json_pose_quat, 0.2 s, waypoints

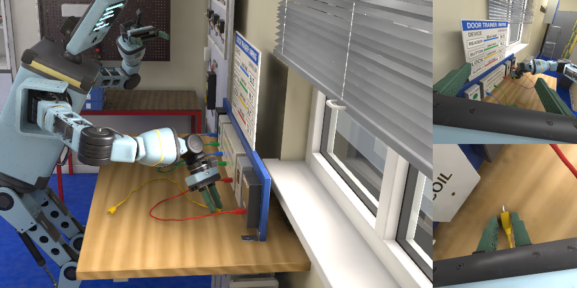R 601 -479 19, 39 -39 -83, -68 -73 2, 24. L 402 139 444, 48 -87 -7, -87 -47 -15, 110. Base. Camera 422 -1914 764, 11 93 -35, 99 -11 4
{"right": {"position": [0.601, -0.479, 0.019], "rotation": [0.116, 0.891, -0.349, 0.266], "gripper": 0.024}, "left": {"position": [0.402, 0.139, 0.444], "rotation": [0.302, 0.600, -0.418, 0.611], "gripper": 0.110}, "base": [0.000, 0.000, 0.000]}

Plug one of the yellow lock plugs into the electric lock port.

{"right": {"position": [0.601, -0.479, 0.018], "rotation": [0.116, 0.891, -0.348, 0.266], "gripper": 0.000}, "left": {"position": [0.403, 0.139, 0.444]}, "base": [0.000, 0.000, 0.001]}
